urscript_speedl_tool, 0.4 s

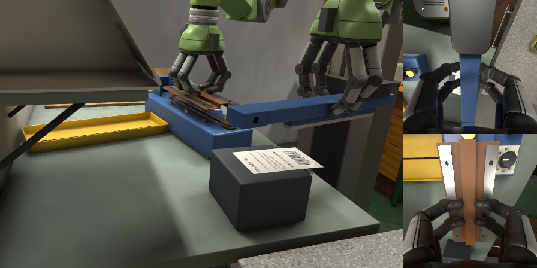R 5 189 761, -1 100 -1, 85 1 52, 16, tips 20 -16 130, 18 15 130, -18 15 130, -18 -16 130. L 204 131 519, 0 100 0, 52 0 -86, 29, tips 18 22 146, 18 -23 146, -18 -23 146, -18 22 146. Base. Camera 292, 2 35 94, 100 -5 0

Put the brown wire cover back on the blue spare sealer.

speedl(in_tool([-0.001, 0.000, 0.020, 0.00, 0.00, 0.00]), a=5) # right
rq_move(254) # right
set_thumb([0.000, 0.000, 0.000]) # right
set_index([0.000, 0.000, 0.000]) # right
set_middle([0.000, 0.000, 0.000]) # right
set_ring([0.000, 0.000, 0.000]) # right
speedl(in_tool([-0.002, 0.000, 0.001, 0.00, 0.00, 0.00]), a=5) # left
rq_move(226) # left
set_thumb([0.000, 0.000, 0.000]) # left
set_index([0.000, 0.000, 0.000]) # left
set_middle([0.000, 0.000, 0.000]) # left
set_ring([0.000, 0.000, 0.000]) # left
set_base([0.000, 0.000, 0.000])
